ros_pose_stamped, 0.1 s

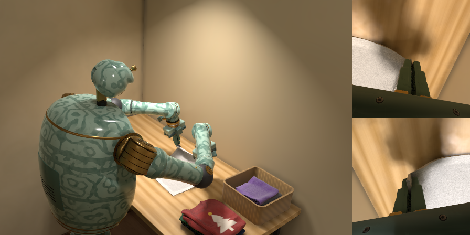R 588 -72 86, 27 1 -96, -96 -1 -27, 3. L 611 173 95, 27 1 -96, 96 -1 27, 3. Base. Camera -548 -1109 1041, 60 68 -42, 76 -64 6
right_pose: {position: {x: 0.5876, y: -0.0717, z: 0.0858}, orientation: {x: -0.703, y: 0.698, z: -0.091, w: 0.098}}
right_gripper: {position: 0.0032}
left_pose: {position: {x: 0.6109, y: 0.1730, z: 0.0946}, orientation: {x: 0.703, y: 0.698, z: 0.099, w: 0.094}}
left_gripper: {position: 0.0032}
base: {forward: 0.0000, left: 0.0000, turn_left: 0.000}

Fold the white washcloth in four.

right_pose: {position: {x: 0.5697, y: -0.0715, z: 0.0951}, orientation: {x: -0.704, y: 0.698, z: -0.091, w: 0.096}}
right_gripper: {position: 0.0001}
left_pose: {position: {x: 0.5887, y: 0.1732, z: 0.1101}, orientation: {x: 0.703, y: 0.698, z: 0.099, w: 0.092}}
left_gripper: {position: 0.0000}
